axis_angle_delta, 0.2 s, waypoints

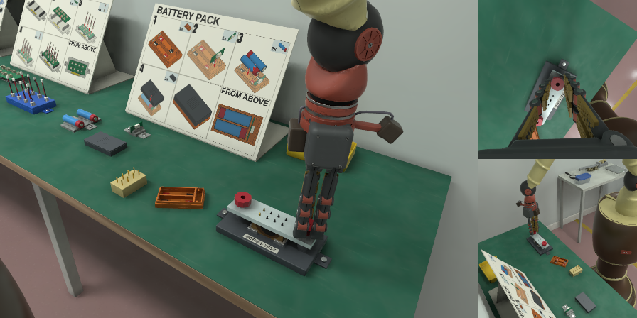R 138 -562 74, 0 0 -100, -94 35 0, 28. Base. Camera -232 -329 452, 80 -25 -55, -27 -96 4

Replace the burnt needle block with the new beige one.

position: -0.1 0.0 0.0; rotation: 0.00 0.00 1.00 17.0; gripper: 4.3
base: 0.0 0.0 0.0
